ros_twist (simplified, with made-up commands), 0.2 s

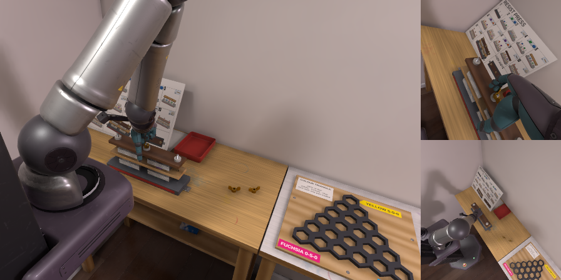R 395 85 142, -1 1 -100, 82 57 0, 80, tips 15 -1 125, 24 94 126, 7 94 125, -10 40 66, -22 39 59. Base. Camera -204 -398 700, 77 30 -56, 41 -91 8

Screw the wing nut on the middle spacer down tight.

twist: {linear: {x: -0.001, y: 0.000, z: 0.000}, angular: {x: 0.00, y: 0.00, z: 0.00}}
gripper: {position: 0.080}
thumb: {thumb_x: 0.000, thumb_y: 0.000, thumb_z: 0.000}
index: {index_x: 0.000, index_y: 0.000, index_z: 0.000}
middle: {middle_x: 0.000, middle_y: 0.000, middle_z: 0.000}
ring: {ring_x: 0.000, ring_y: 0.000, ring_z: 0.000}
little: {little_x: 0.000, little_y: 0.000, little_z: 0.000}
cmd_vel: {linear: {x: 0.000, y: 0.000}, angular: {z: 0.00}}
